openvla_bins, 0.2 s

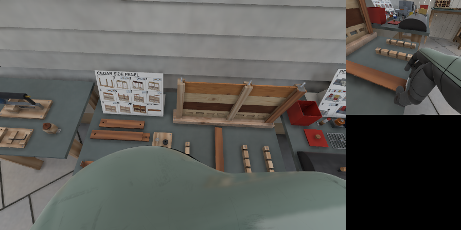R 267 340 889, 4 -3 100, 100 6 -3, 34, tips 21 20 134, 21 93 135, 8 52 89, -13 48 80. Base. Head -24 60. Camera 1688, 0 -50 -87

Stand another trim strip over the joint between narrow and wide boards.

126 136 144 128 130 132 76 128 128 128 128 128 128 128 128 128 128 128 128 128 128 128 128 128
